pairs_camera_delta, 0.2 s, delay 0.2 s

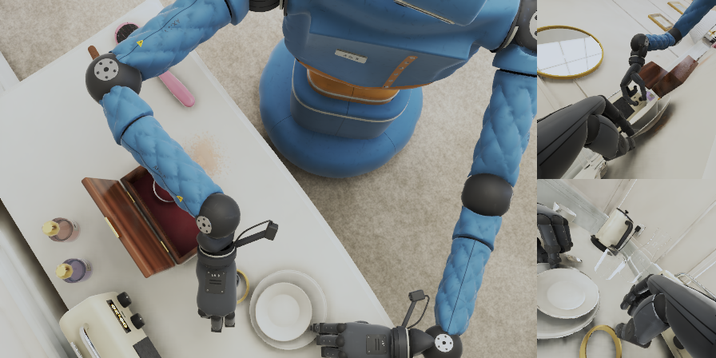R -77 232 995, -2 40 92, -8 91 -40, 23, tips 17 27 123, 25 67 124, 6 67 125, -13 40 66. L 98 292 1023, -70 15 70, 72 16 68, 0, tips 16 -39 123, 24 -54 125, 6 -44 68, -13 -41 61. Camera 1078, 0 -15 -99

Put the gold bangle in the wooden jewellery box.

R: position x=+1 y=+6 z=+33 rotation rx=+0.1 ry=+0.4 rz=-0.6 grip=+1 thumb thumb_x=+0 thumb_y=-1 thumb_z=+0 index index_x=+0 index_y=+0 index_z=+0 middle middle_x=+0 middle_y=+0 middle_z=+0 ring ring_x=+0 ring_y=+0 ring_z=+0 | L: position x=+0 y=+0 z=+0 thumb thumb_x=+1 thumb_y=-4 thumb_z=-1 index index_x=+0 index_y=+3 index_z=-1 middle middle_x=+0 middle_y=+1 middle_z=-1 ring ring_x=+0 ring_y=+0 ring_z=-1
